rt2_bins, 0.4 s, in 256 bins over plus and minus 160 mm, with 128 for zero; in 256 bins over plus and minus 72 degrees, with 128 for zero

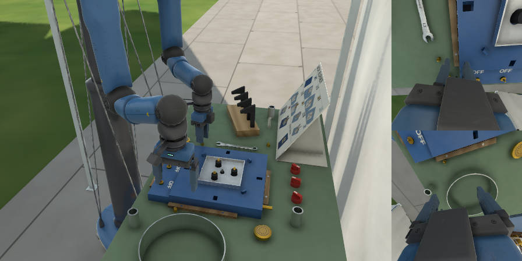R 399 -396 183, 0 0 -100, 100 9 0, 94. L 312 -6 78, 0 -1 -100, -7 -100 1, 32. Base. Camera 735 -1004 768, -35 78 -52, 91 40 -1

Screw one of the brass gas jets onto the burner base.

0 128 128 128 128 128 128 0 110 168 101 128 129 174 168 128 128 128
